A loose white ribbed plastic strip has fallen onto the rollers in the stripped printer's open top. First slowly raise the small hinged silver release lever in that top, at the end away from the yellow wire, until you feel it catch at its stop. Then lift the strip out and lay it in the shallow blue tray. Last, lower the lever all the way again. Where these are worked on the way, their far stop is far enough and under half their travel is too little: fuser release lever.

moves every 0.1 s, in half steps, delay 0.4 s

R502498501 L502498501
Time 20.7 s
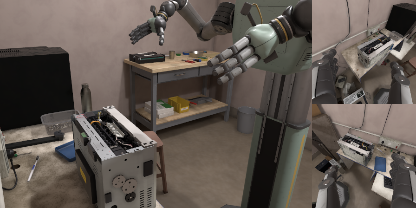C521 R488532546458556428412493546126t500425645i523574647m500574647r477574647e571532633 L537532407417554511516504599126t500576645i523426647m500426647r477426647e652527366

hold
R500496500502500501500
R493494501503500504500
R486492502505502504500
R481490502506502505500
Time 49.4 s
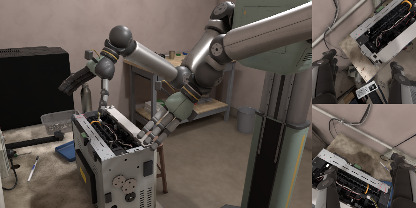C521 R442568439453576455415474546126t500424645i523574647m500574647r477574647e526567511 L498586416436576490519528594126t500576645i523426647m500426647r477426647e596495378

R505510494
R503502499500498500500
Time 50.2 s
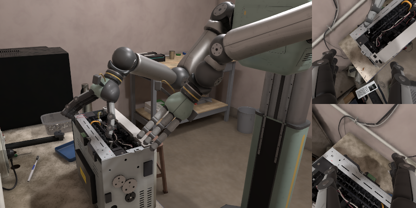C521 R447581428457574449410471534126t500424645i523574647m500574647r477574647e524570518 L498586416436576490519528594126t500576645i523426647m500426647r477426647e596495378

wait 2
R501498503
hold
R499498502 L501502503
R491504496 L496520503
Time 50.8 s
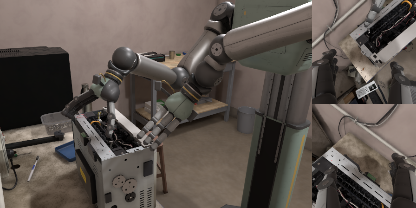C521 R447581428457574449410471534126t500424645i523574647m500574647r477574647e524570518 L498586416436576490519528594126t500576645i523426647m500426647r477426647e596495378

R485512490 L491536505502500501500
R487518491 L489532504
R495518496 L492520498
R505512503 L495510497500500500500
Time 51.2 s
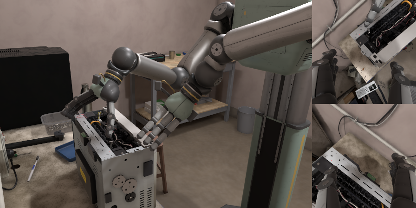C521 R447581428457574449410472534126t500424645i523574647m500574647r477574647e524570518 L498586416436576490519528594126t500576645i523426647m500426647r477426647e596495378

R514506507 L496506498
R515502510 L495504497
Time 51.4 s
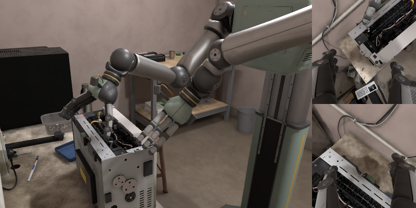C521 R445583427457575449410471534126t500424645i523574647m500574647r477574647e522569518 L497590416436576491519527594126t500576645i523426647m500426647r477426647e594498378

R513504509 L491504496
R515508510500500500500 L493504496t500498501
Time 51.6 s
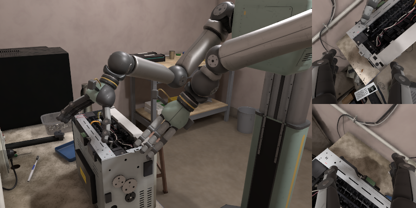C521 R444585426457575449410472534126t500424645i523574647m500574647r477574647e522568519 L496593416436576491519527594126t500576645i523426647m500426647r477426647e594499379

R516510512 L495502497t500496502
R516512512t500493498
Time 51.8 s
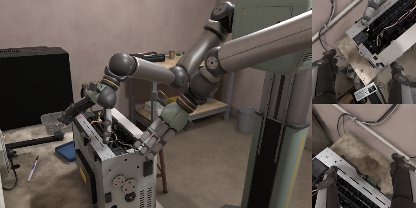C521 R445586426457574449410471534126t500424645i523574647m500574647r477574647e523569520 L495593416436577491519527594126t500577644i523426647m500426647r477426647e593500379

R517516515t500490496 Lt500494503
R519518516t500487495 Lt500493504
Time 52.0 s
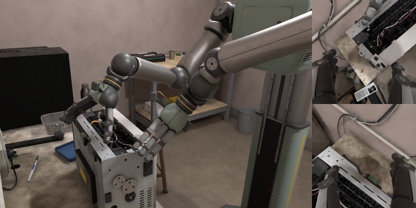C521 R446586427456574449411472535126t500428646i523574647m500574647r477574647e523570520 L495594415436577492520526594126t500578643i523426647m500426647r477426647e593500379

R520522519t500484493 L500498500t500492504
R514518512t500485493 L502496501t500491504
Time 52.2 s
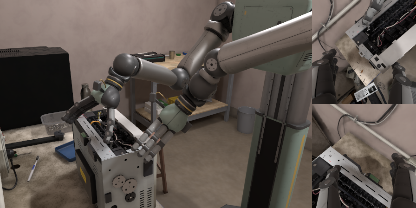C521 R447586427456573448411472537125t500431647i523574647m500574647r477574647e524572521 L495594415436577493520526594126t500580643i523426647m500426647r477426647e593501379

R510514507t500488494 L502494501t500491504
R509510504 L504494502
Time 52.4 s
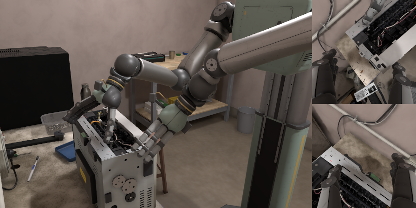C521 R448586427455573448412473538122t500434649i523574647m500574647r477574647e525573521 L495594415436577493521526594126t500580643i523426647m500426647r477426647e593501379

R511512505 L505492503t500492503
R513512506 L507492504
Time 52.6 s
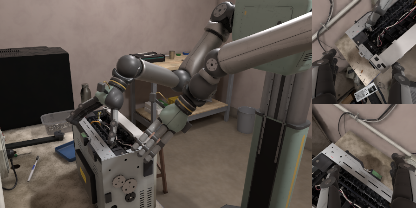C521 R450588429456574449411472537126t500428647i523574647m500574647r477574647e527574523 L495594415436577493521526594126t500579644i523426647m500426647r477426647e593501379

R512514503 L507492504
hold
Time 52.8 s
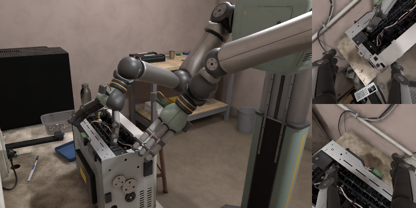C521 R450589430456574449411472536126t500425645i523574647m500574647r477574647e527575524 L495594415436577492520526594126t500577645i523426647m500426647r477426647e593500379

Lt500497501
Rt500490495 Lt500498500
